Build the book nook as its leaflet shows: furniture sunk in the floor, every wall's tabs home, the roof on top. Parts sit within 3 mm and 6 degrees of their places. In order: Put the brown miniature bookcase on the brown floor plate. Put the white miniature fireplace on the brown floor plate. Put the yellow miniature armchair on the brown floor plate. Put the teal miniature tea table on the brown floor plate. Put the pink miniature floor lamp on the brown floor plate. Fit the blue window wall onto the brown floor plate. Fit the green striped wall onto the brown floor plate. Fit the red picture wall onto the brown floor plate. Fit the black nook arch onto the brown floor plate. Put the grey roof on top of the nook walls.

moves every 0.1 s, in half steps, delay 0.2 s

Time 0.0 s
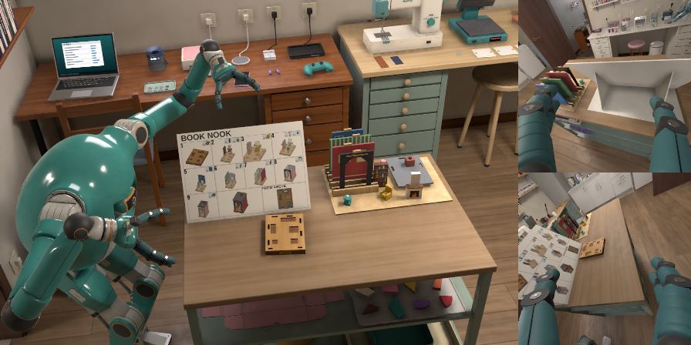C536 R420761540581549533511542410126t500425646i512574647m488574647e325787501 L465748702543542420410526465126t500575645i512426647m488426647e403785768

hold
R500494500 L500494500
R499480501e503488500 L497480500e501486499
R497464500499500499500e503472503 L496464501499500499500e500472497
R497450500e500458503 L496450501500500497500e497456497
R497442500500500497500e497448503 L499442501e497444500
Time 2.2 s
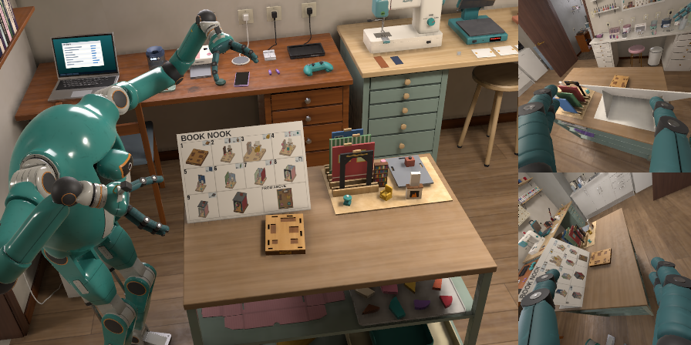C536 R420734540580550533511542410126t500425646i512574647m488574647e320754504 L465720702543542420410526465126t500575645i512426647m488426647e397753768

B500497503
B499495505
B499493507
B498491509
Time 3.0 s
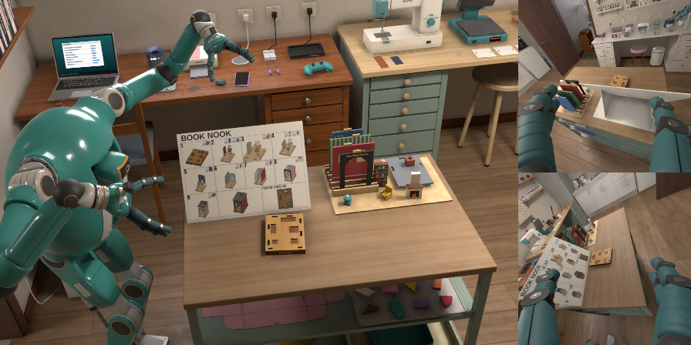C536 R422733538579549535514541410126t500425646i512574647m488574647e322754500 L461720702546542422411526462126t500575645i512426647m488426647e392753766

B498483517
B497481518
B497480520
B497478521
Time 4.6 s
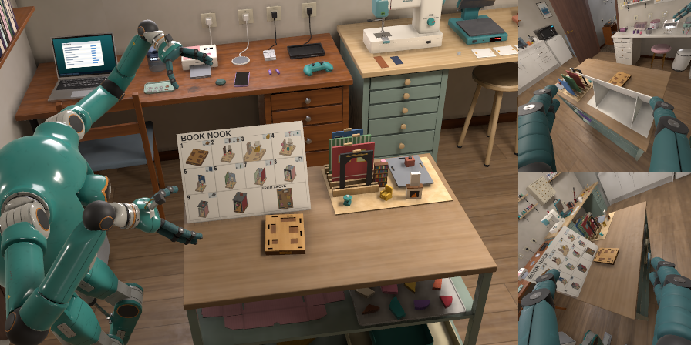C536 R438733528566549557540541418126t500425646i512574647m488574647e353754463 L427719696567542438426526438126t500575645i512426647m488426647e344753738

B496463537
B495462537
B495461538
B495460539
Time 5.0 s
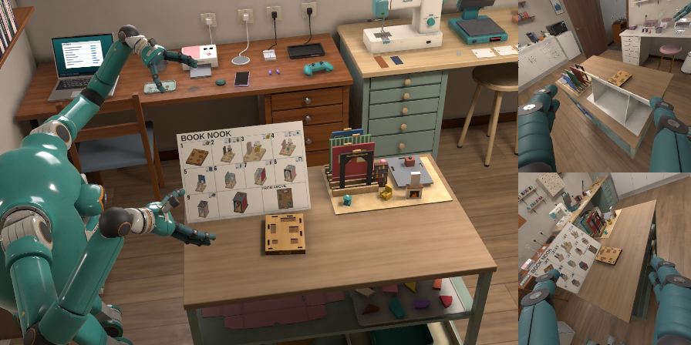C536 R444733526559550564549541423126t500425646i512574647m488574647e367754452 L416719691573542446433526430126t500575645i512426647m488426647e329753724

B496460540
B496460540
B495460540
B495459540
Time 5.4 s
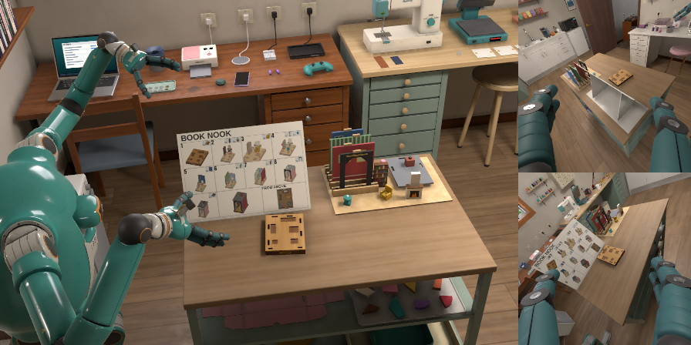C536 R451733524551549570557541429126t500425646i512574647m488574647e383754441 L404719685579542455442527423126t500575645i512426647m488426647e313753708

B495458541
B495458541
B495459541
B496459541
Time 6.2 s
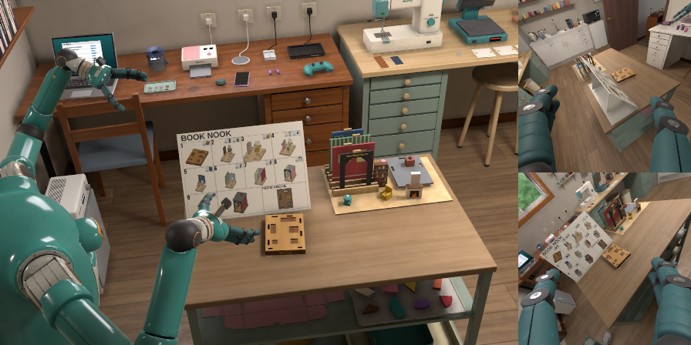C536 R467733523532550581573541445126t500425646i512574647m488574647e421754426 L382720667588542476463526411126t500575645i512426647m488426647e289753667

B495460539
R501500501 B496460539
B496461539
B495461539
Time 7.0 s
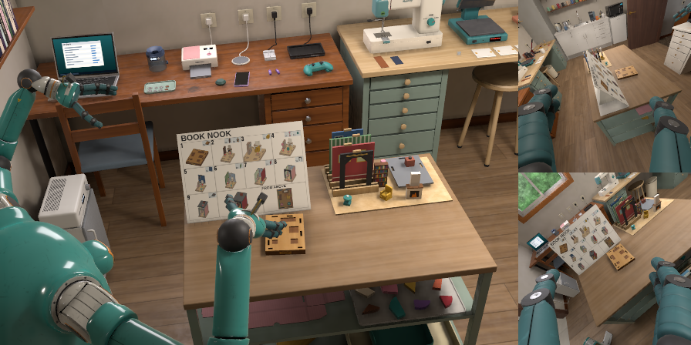C536 R482733525512549586584541464126t500425646i512574647m488574647e460754421 L365719645591542497485527405126t500575645i512426647m488426647e274753624

B496465534
B496466533
B496467532
B496468532
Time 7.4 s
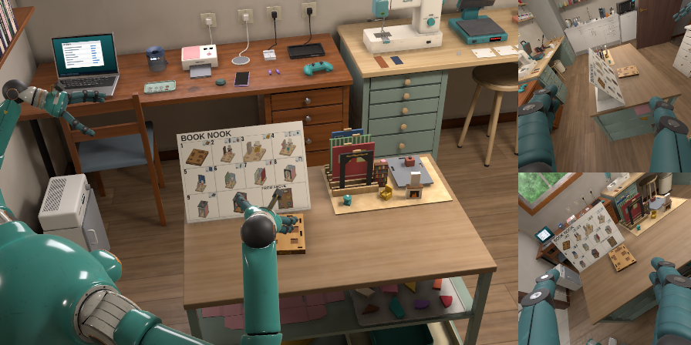C536 R489733527503549587587541473126t500425646i512574647m488574647e478754421 L360719635591542507495527404126t500575645i512426647m488426647e272753603

B496470531
B496471529
B496472527
B497474526
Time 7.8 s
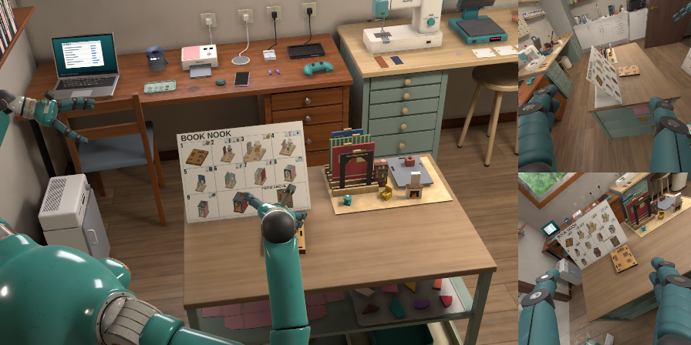C536 R494733530495549587589541481126t500425646i512574647m488574647e494754423 L355719625590542515504527404126t500575645i512426647m488426647e271753585

B497475525
B497476523
B497478522
B497479521
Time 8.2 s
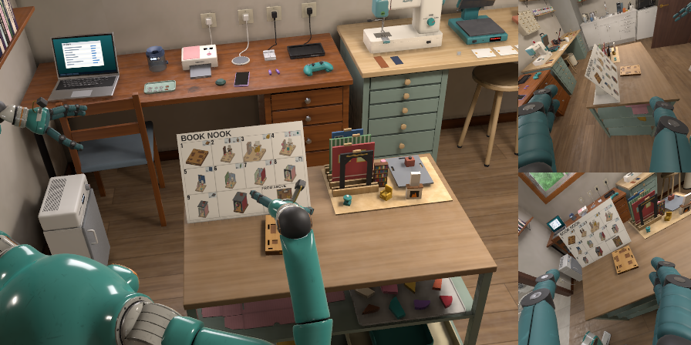C536 R498733533488549586590541488126t500425646i512574647m488574647e507754426 L353719616588542522511526404126t500575645i512426647m488426647e272753569

B497481519
B498482517
B498484516
B498486514
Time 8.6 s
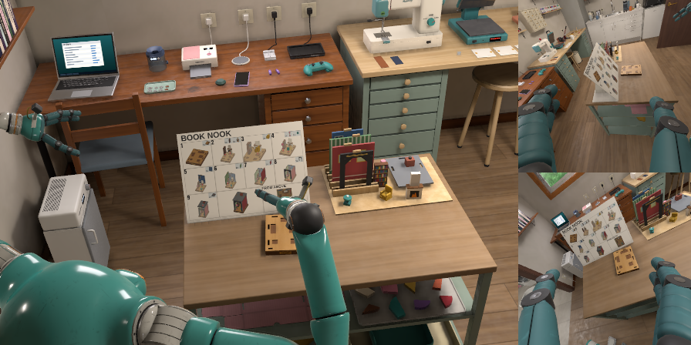C536 R502733535483549585591541494126t500425646i512574647m488574647e517754429 L351719609587542527517527405126t500575645i512426647m488426647e273753557

B498488512
B498489511
B499491509
B499492507
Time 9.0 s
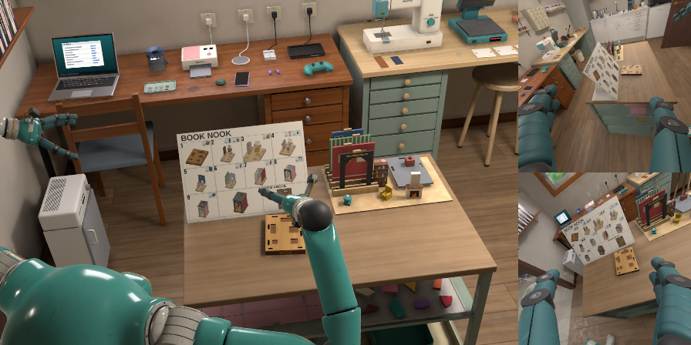C536 R504733537479549584591541498126t500425646i512574647m488574647e525754432 L350719604585542531521526406126t500575645i512426647m488426647e275753547

B499494506
B499496504
hold
B500499501
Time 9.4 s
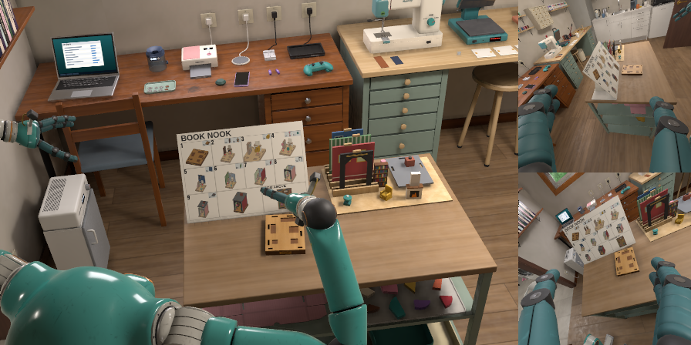C536 R505733537478549584591542500126t500425646i512574647m488574647e527754433 L350719602585542533523526406126t500575645i512426647m488426647e276753544

B500498502
B499496505
B499493507
B498490509
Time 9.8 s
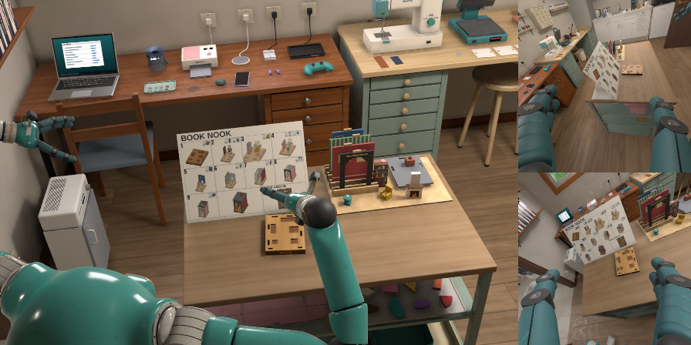C536 R505733538477549584591541500126t500425646i512574647m488574647e528754433 L350720602585542533523526406126t500575645i512426647m488426647e276753543

B498488512
B497486514
L500500500 B497483516
B496481519
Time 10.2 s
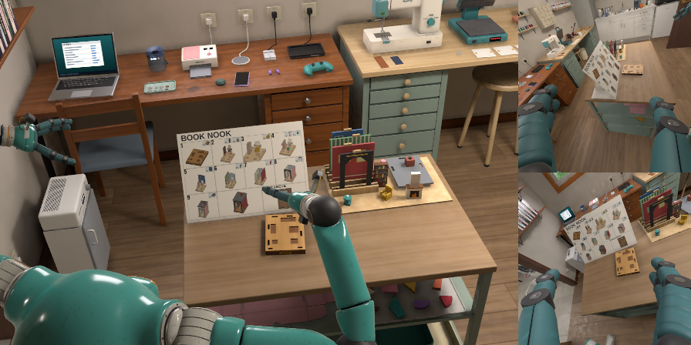C536 R506733539475549583591541503126t500425646i512574647m488574647e532754435 L349719598584542536526526407126t500575645i512426647m488426647e277753538

B496479521
B496477523
B496474525
B495472527
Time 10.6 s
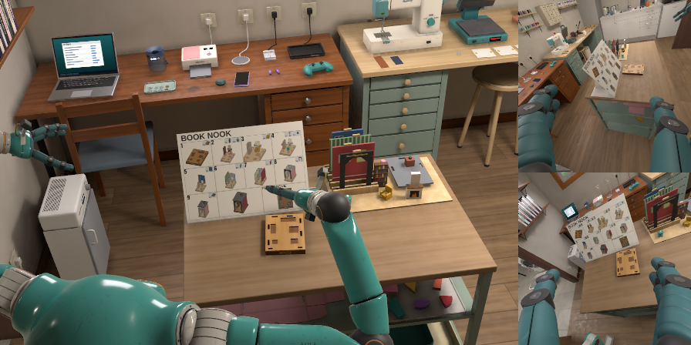C536 R509733541470549582591541508126t500425646i512574647m488574647e540754439 L348719591581542540532526409126t500575645i512426647m488426647e280753528

B495471528
B494470530
B494468531
B494466533
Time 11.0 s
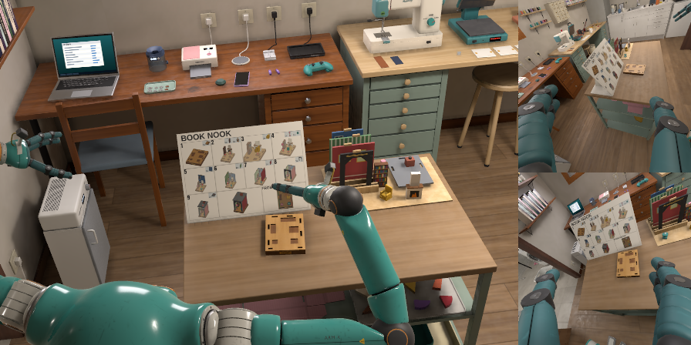C536 R513733544463549579590541516126t500425646i512574647m488574647e552754445 L349719581578542547539527412126t500575645i512426647m488426647e285753512

B494465535
B494464536
B494462537
B494461538
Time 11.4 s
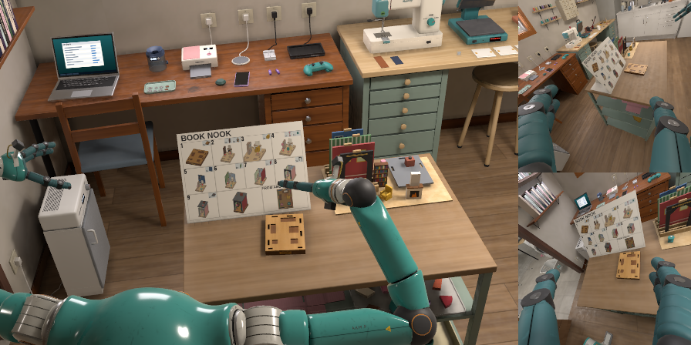C536 R516733548456549575588541525126t500425646i512574647m488574647e565754453 L349719568573542555548527416126t500575645i512426647m488426647e293753494

B493461538
B493460539
B493460539
B494460540
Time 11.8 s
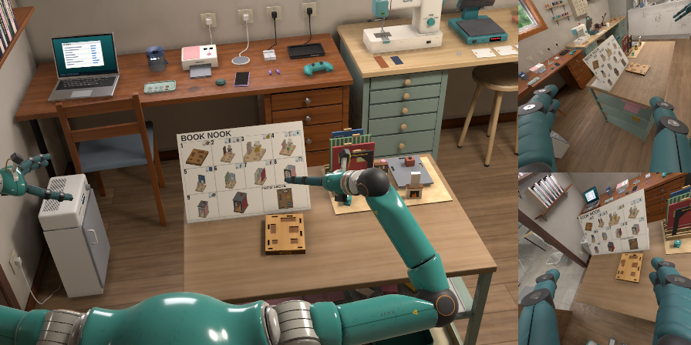C536 R520733554447549569584541534126t500425646i512574647m488574647e579754465 L352719555566542563557526422126t500575645i512426647m488426647e304753475

B494460540
B493459540
B493459540
B493459540
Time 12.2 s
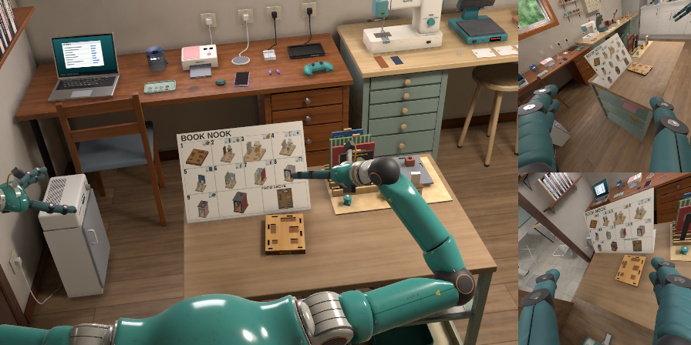C536 R523733560439550562579541544126t500425646i512574647m488574647e593754479 L356719541558542570566526430126t500575645i512426647m488426647e319753456

B493460539
B493461538
B494462537
B494462537
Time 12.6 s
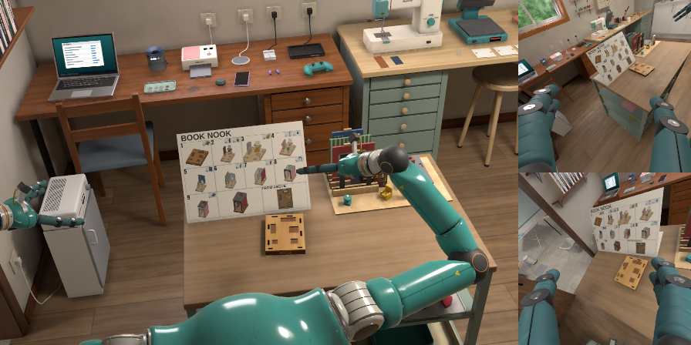C536 R526733566432549555574541554126t500425646i512574647m488574647e605754494 L363719527549542577574527438126t500575645i512426647m488426647e335753438

B494463536
B494465535
B494466534
B494467532
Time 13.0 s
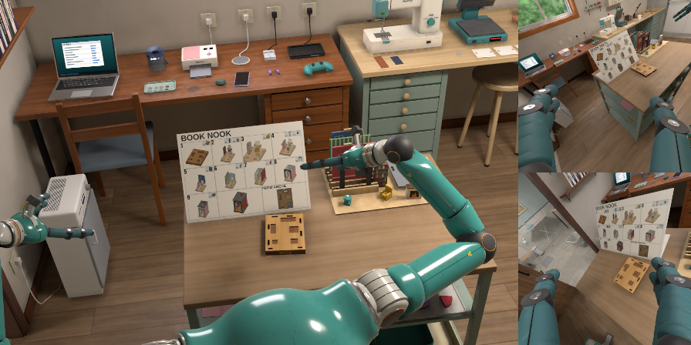C536 R528733573427549547567541561126t500425646i512574647m488574647e614754509 L370719516540542581580527447126t500575645i512426647m488426647e352753424

B495469530
B495471529
B495473527
B495475525
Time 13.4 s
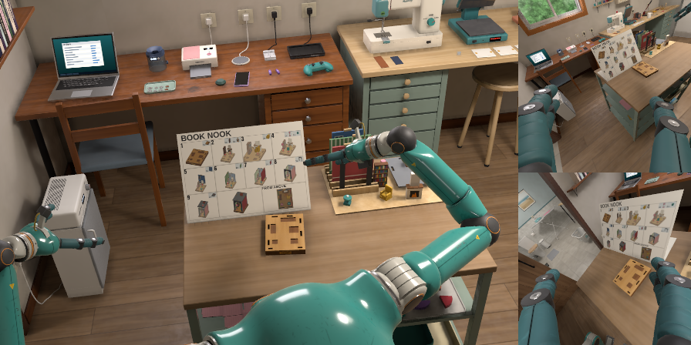C536 R529733578423549540561541567126t500425646i512574647m488574647e621754524 L377719506532542585585527455126t500575645i512426647m488426647e369753413

B496477523
B496478521
B496481518
B497483517
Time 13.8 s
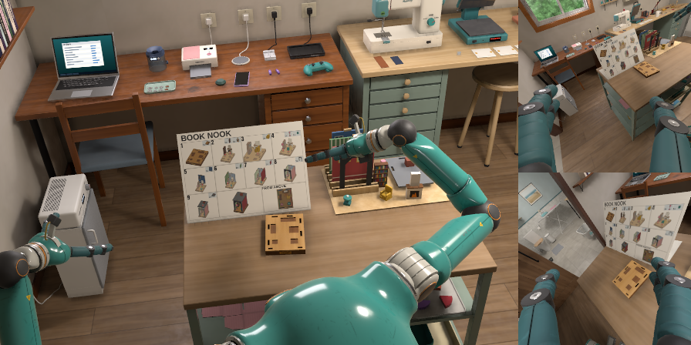C536 R529733582420549534556541572126t500425646i512574647m488574647e625754535 L383719499526542587588527461126t500575645i512426647m488426647e382753406

B498485515
B498488512
B498491509
B498493507
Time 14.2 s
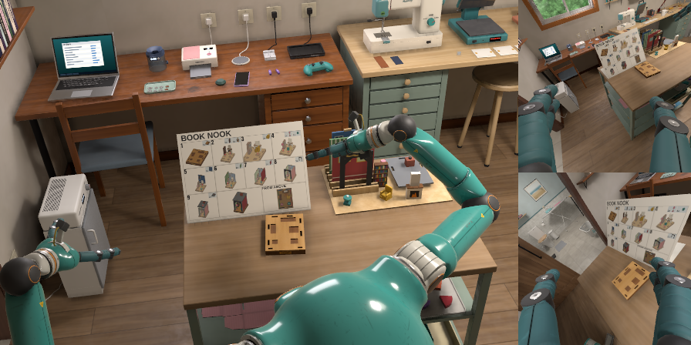C536 R529733585418549530552541574126t500425646i512574647m488574647e627754543 L387719495522542588590527465126t500575645i512426647m488426647e391753401

B499495505
hold
hold
hold
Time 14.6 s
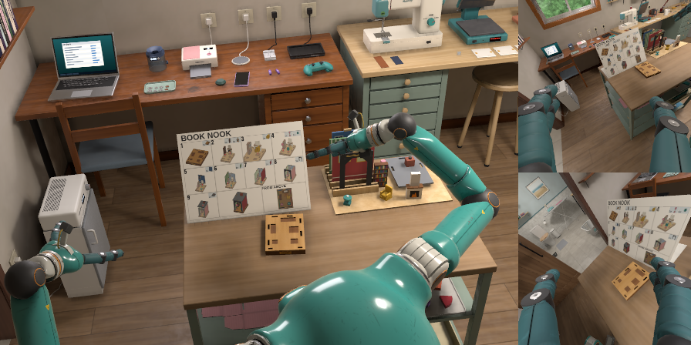C536 R529733586418549528551541575126t500425646i512574647m488574647e628754547 L389719494520542589591527467126t500575645i512426647m488426647e396753400

hold
hold
hold
hold
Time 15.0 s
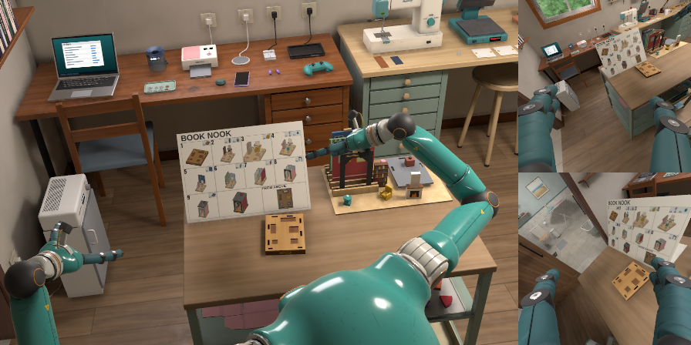C536 R529733586418549528551541575126t500425646i512574647m488574647e628754547 L388719494520542589591526467126t500575645i512426647m488426647e396753400

hold
hold
B499497503
B498492508
B498487513
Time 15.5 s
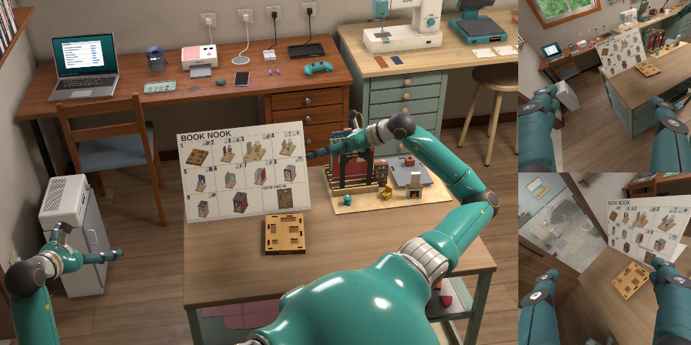C536 R529733586418549528551541575126t500425646i512574647m488574647e628754547 L388719494520542589591526467126t500575645i512426647m488426647e396753400

B497482517
B496477521
B495473525
B495471528
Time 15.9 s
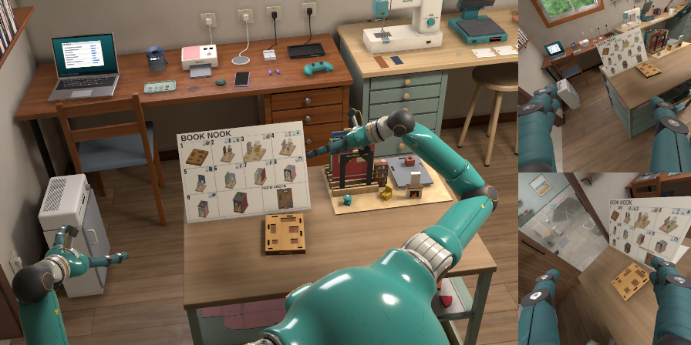C536 R529733589417549525548541578126t500425646i512574647m488574647e629754552 L392720490516542589592526471126t500575645i512426647m488426647e402753397

B495468531
B494465534
B494464535
B494463535
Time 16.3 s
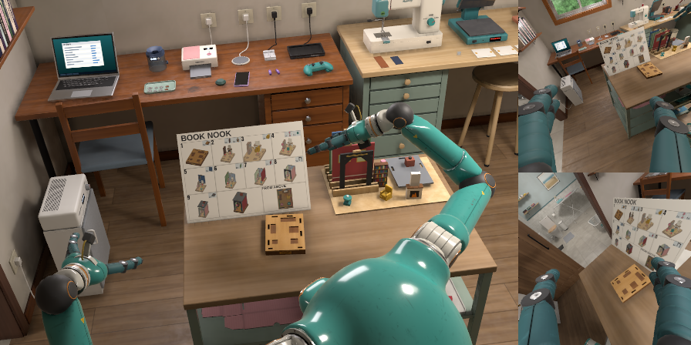C536 R528733594415550517541541581126t500425646i512574647m488574647e631754566 L401720484508542591594526479126t500575645i512426647m488426647e418753392

B494463536
B494463536
B494464534
B494466533
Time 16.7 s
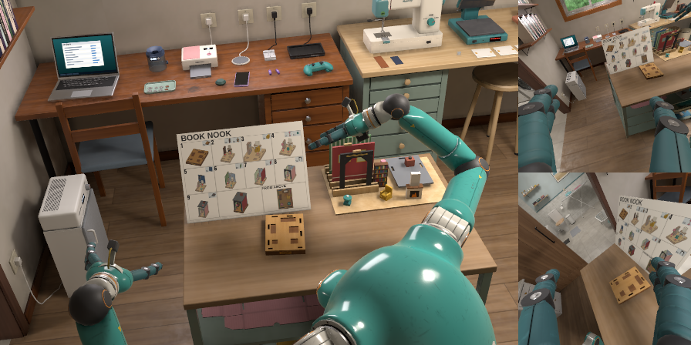C536 R527733600413549508532541585126t500425646i512574647m488574647e633754584 L413719477498542591596526489126t500575645i512426647m488426647e439753388

B495469531
B495472527
B496476523
B496480519
